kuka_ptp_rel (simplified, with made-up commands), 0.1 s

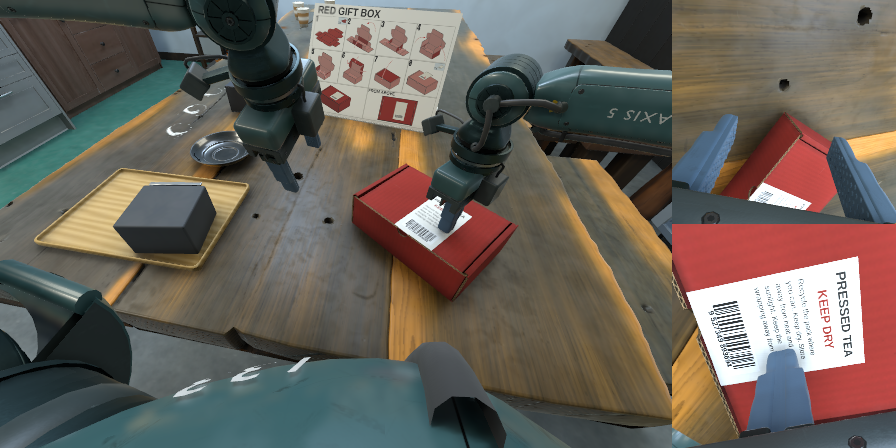R joints 104 21 -101 94 -78 83 11, 457 -49 88, 1 0 -100, 86 -51 0, 0. L joints 133 50 -113 125 99 -76 -23, 412 178 189, 34 -2 -94, 94 -7 35, 70. Torso joints 249. Base. Head 18 47. Camera 106 25 417, 65 21 -73, 31 -95 0

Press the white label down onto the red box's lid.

R: PTP_REL {A1 -0.10, A2 -0.58, A3 0.00, A4 1.69, A5 -0.27, A6 -0.50, A7 2.24}
R: GRIP(0.2)
